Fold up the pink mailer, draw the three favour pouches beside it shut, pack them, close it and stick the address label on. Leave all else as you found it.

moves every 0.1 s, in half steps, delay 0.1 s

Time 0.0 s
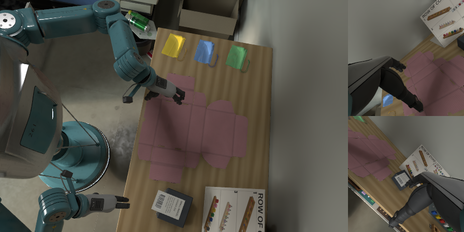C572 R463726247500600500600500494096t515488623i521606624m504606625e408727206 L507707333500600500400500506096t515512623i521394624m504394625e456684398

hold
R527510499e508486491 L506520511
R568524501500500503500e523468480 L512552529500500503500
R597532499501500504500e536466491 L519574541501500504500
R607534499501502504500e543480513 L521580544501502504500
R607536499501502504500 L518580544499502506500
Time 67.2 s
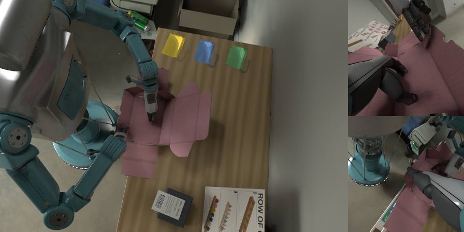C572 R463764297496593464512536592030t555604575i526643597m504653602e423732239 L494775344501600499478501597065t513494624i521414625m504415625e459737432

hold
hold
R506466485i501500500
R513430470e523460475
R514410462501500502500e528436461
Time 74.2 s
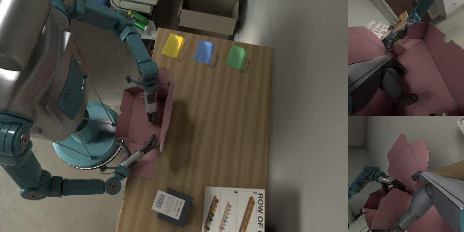C572 R478768313494520598593467512096t515463606i521630607m508631608e392751260 L494775344501600499478501597065t513494624i521414625m504415625e459737432

R501510514502518506500m491496502
R505508516500520507500e471502515
R507508515500520507500m490497501
R507508520503522508500t500501500
R508506524506518511500m490499500
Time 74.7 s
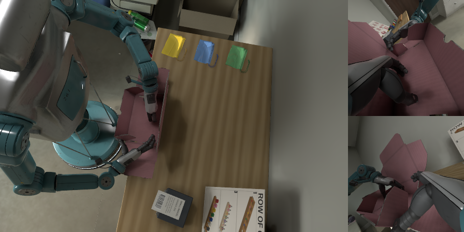C572 R479768314509521597594466499096t514463606i521630607m506628609e385752264 L494775344501600499478501597065t511495624i520415625m504415625e459737432

R507502520505512516500t501501500m490499500
R508500514506506521500m489499500
R508496511507504522500t504501501m489499500
R507496510508504524500
R507494510508504527500t509501502m488498500
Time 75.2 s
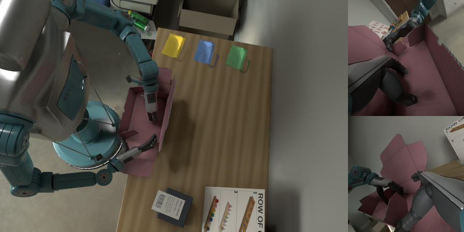C572 R480766316512522597596473495096t508464605i521630607m506630608e383751263 L494775345501600499477501597065t510496623i520416625m504415625e459737432

R504498509507504525500t512501502
Rt513501502m488498501
R502506509t514501501
Rt515501501
Rt515501501
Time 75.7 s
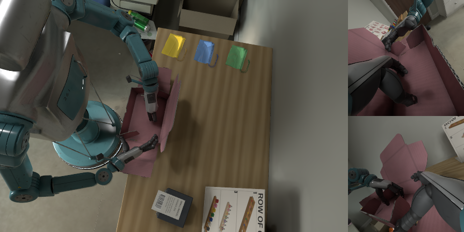C572 R481765316510523597598480494096t511463605i521630607m504632607e383749258 L494775345501600499477501597065t510496623i520416625m504415625e459737432

Rt514502502m489496502
Rt513502502
hold
Rt512502501
Rt506501501i500497503m495495504
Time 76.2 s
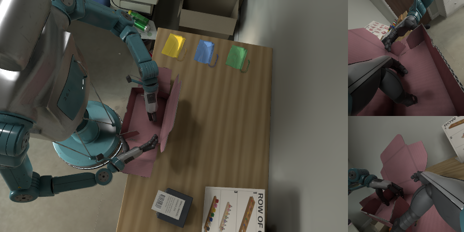C572 R481764315510523597598479494096t515463606i521630607m504631608e383749258 L494775345501600499478501597065t510496623i520417625m504415625e459737432

R502508509505502514500t501501501i500495505m499494505
R505508506505500514500t500501501m500494505
R505508504t501500500i500495504m498494505
R504506499504500509500t502504503i500497501m497498500
R503506498504498509500
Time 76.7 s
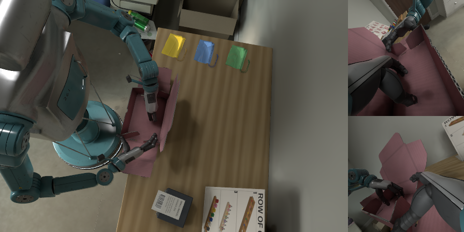C572 R481764315509522597598482495096t513464606i521624612m509626613e384749257 L494775345501600499478501597065t510496623i520417625m504415625e459737432

R505506496t502506505i500498501m495498500
R505506496
hold
hold
R503506500502500506500t501503502i499499501m495498502
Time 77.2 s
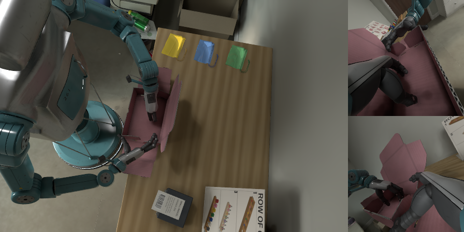C572 R481764315507521597598482496096t514468610i522621614m509625612e385749257 L494775345501600499478501597065t510496623i520416625m504415625e459737432

hold
hold
Rt501503502i500499501m495497502
hold
R500508500i500499501 L493516500
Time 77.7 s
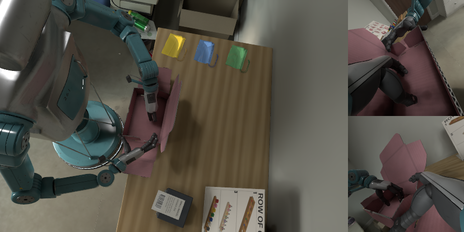C572 R481764315507521597598482497096t514469611i521620615m509625613e385749257 L494775345501600499478501597065t510496623i520416625m504415625e459737432

Rt501503503m495497502 L493504500
Ri500499500 L494492499
Rt501503502i500499500m495497502 L497478500
Rt501503502i500498501m495497502 L500452500500502500500t501492500i500503500m500504500
Rm495497502 L500422503500508500500t502484499i500508500m500507500
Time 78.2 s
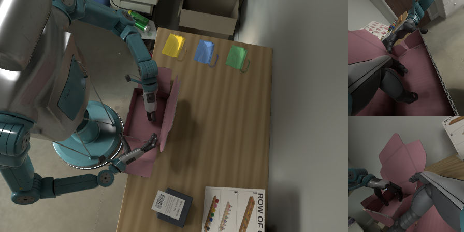C572 R481764315507521597598482496096t515471613i521618616m509623614e385749257 L493772345500600500478500597063t514492624i521413625m504414625e459737432

L500420503500510500500t501499500i500501500m500500501
Rt500503502i500499501m495496502 L500454503i501501500m500499500
Rt500503502i500499501m495496502 Lm500498500
Rt500502501
R502500499500500500500t500502501m495496503 L502500499
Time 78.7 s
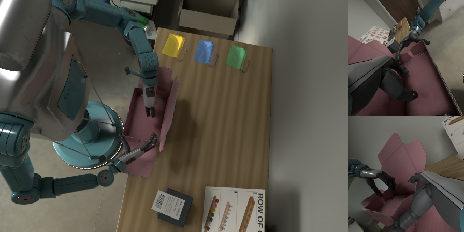C572 R481764315507521597598482496096t515473615i521616617m509621615e385749257 L493759345500600500482500598057t515489624i521417625m504417625e464732432

Rt500503501i500499501 Lt500501500
hold
Rt500503501i500498501m497497502
Rm497496502
L500502500
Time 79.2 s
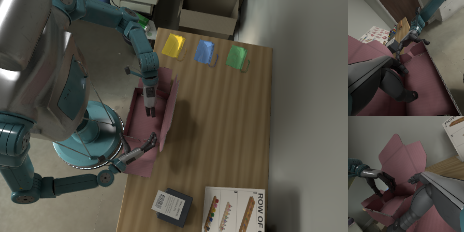C572 R482764315508521597598481496096t515475615i521615618m507620617e385749257 L493759345500600500482500598058t515489624i522417625m504417625e464732432

hold
Rm497498501
Rt500499500i500501500 L501500502
R498508501502500506500 L500472503500504500500
R497512502504500512500 L499432508500510500500
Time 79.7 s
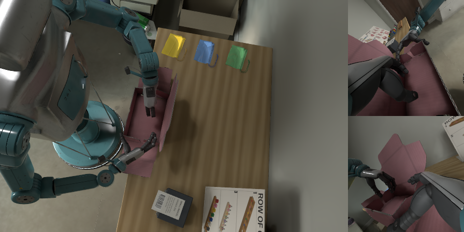C572 R482764315508521597598481496096t515476616i521615619m507619618e385749257 L493759345500600500483500598058t515490624i522417625m504417625e464732432

R497514502m497498501 L499414528497516500500
R498512501502500509500 L502422556493516500500
L507450582486516501500
L511478600481514502500
Rt500499499 L512496609481514502500
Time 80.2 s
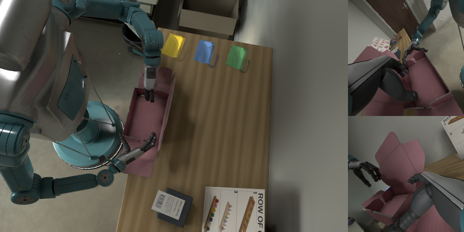C572 R481764315507521598599484496096t515475616i522615619m510619618e385749257 L493741358500600492496508600058t515490624i522417625m504417625e466724441

L512502612481514502500
L513504613481514502500
L515504612481512502500
L514504610482512503500
L514504610482514503500
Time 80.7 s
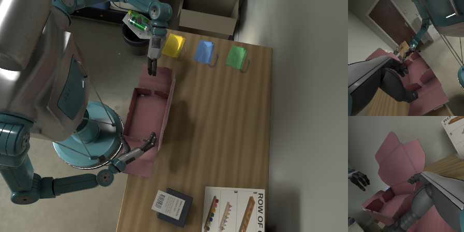C572 R481764315508521598599484496096t515474615i522615619m510619618e385749257 L496741387498597475507525597058t515490624i522417625m504417625e450719463

L513516606483512501500
L511534597483512501500
L508564567485508504500
L505592529490504503500
L500604500491502502500
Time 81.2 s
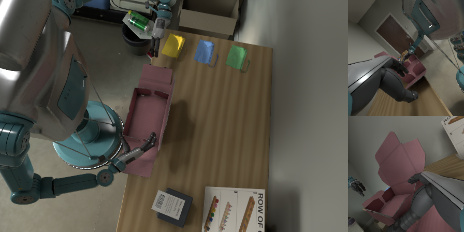C572 R481764315508521598599484496096t515474615i522615619m510619618e385749257 L498750409494591460515541590058t515490624i522417625m504417625e441718469

L496594485490502503500
L495552471490500503500
L495506461492500503500
L493474455496500501500
L492464453m500497501
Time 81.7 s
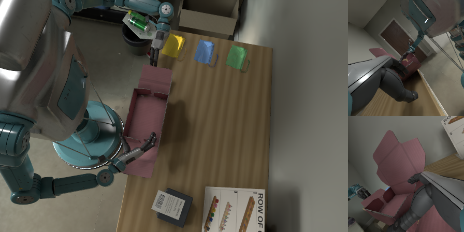C572 R481764315507521598599484496096t515474615i522615619m509619618e385749257 L497763403492587452515549586056t515490624i522417625m504419625e440727463

R501508502 L491466452
L490472447m500496501
L490480444500500503500
L489488443495500504500
L488492441492500503500
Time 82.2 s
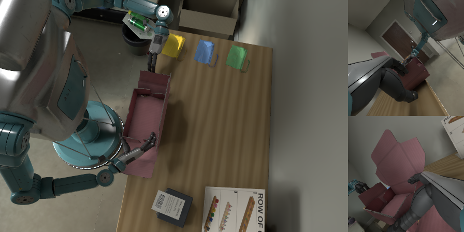C572 R481764315507521598599484496096t515474615i522615619m509618618e385749256 L495754391492586450514551585059t515490624i522417625m504414625e441728462

L490494440491500502500
L489496453494502502500m500496501
L492500473498502501500m500492501
Lm500490501
Lm500487501
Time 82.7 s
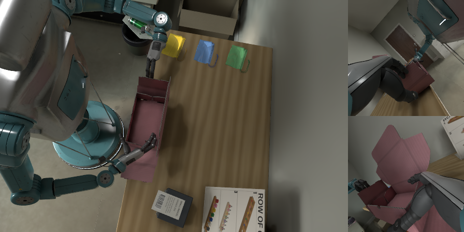C572 R481765314507521597599485496096t514474615i521615619m508619618e385748256 L493752382492582444513557581054t515490624i522417625m504424624e441732458

Lm500486502
L496504478m500485502
L489500443500500500500m500484502e511510484
L483500415498500501500m500483501
L479508420495502504500i500496500m501482501
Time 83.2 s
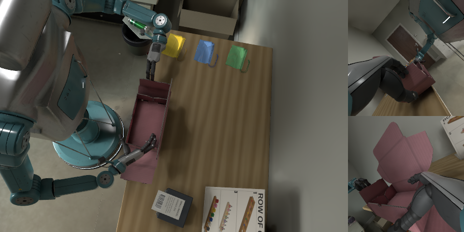C572 R481765314506521598599485497096t514474615i521615619m508619618e385748255 L492751376492581442513558580058t515490624i521419625m504415626e441732457

L494504459491500502500
L497508477488500501500m501498500
L496510475488500501500m500501500
L496514475488500501500m500502500
L496518478488500501500m500503500
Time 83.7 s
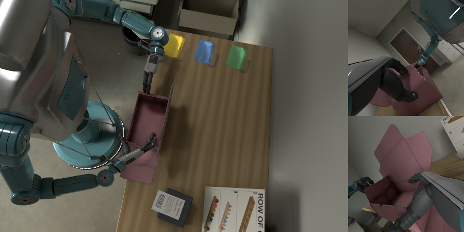C572 R481765315507521597599485496096t515474615i521615619m508619618e385749256 L490753364491576435512565575062t515490624i521416625m504410626e442738450

L497518480490500503500m500503500
L498520481492500503500m500504500
L498520484498500501500m500504500
L499520488504500499500t500498500i500502500
L500518490508500497500t500499500i500501500m500501500
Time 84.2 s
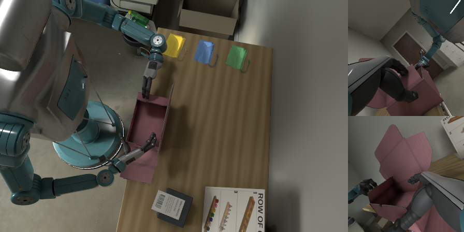C572 R481765315507521597599485496096t515474615i521615619m508619618e385749256 L489757360490571431511570570060t515490624i521416625m504413625e440742445

L501518492510500497500t500492500i500506500m500503500
L500516493516500498500t501480498i499514499m500507499
L501514494519500498500t501478497i499516499m500508499
L502512496520500497500t502471492i499523496m500513498
L499510496518500497500t501481495i500516497m500508499
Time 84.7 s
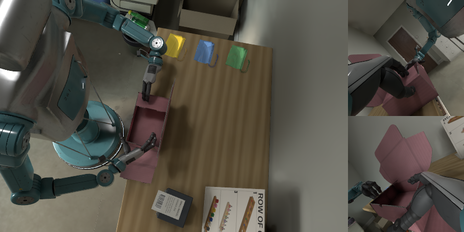C572 R481765315507521597599485496096t515474615i521615619m508619618e385749256 L489761358491579439512561578036t516474623i521426625m504420624e442741445

Lt500488497i500510498m500507499
Lt500498500i501503500m500500501
Lt500503501i501499500m500497501
Lt500503501i500498501
Lt499504501i500497501
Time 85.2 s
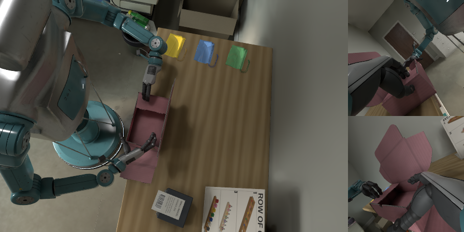C572 R481765315507521597599485496096t515474615i521615619m508619618e385749256 L489762358492583444513556582030t516473623i521431624m504426624e443740446

Lm500498501
L502504496
L508504491512504499500m499500500
L516504485526508495500t500498500i500501500m500502499
L517506482537506492500m500503499
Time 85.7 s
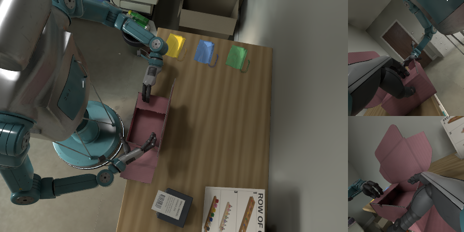C572 R481765315507521597599485496096t515474615i521615619m508619618e385749256 L490762357491585449515552584037t516477624i521427625m504424625e445740446

L509510486540502492500t499501500i500501500m500503500
L500514487540500492500t499498500i500502500m500499501
L500518487540500492500t499493499i500503500m500500501
L501522492537500492500
L501528494534500492500
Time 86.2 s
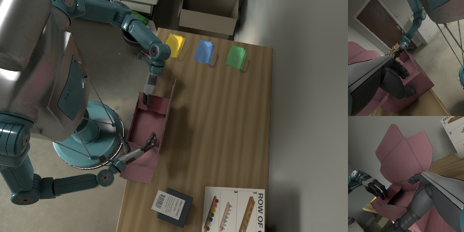C572 R481765315507521597599485496096t515474615i521615619m508619618e385749256 L492765356496598481519519596035t515478624i521429625m504426625e456734442

L500532497528500494500t500494499
L501532502520500497500t501493499i500502499m500500499
L501526504512500499500t501491498i500505499m500502499
L501520504i500506499m500503499
L500514507t501492499
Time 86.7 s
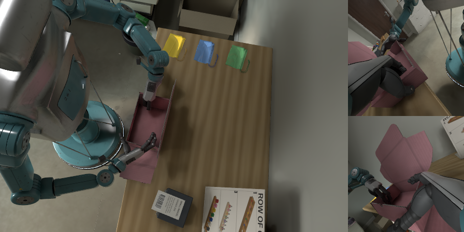C572 R481765315507521597599485496096t515474615i521615619m508619618e385749256 L492771357500600499520501598028t515473623i521432625m504427624e460733438

L500510507t501492499i500504499m500502500
L502504506t501492498i500505499m500502500
L502502506t501492498i500506499m500503500
L502502506t501492498i499507499m500503500
Lt501492498i499507499m500503500
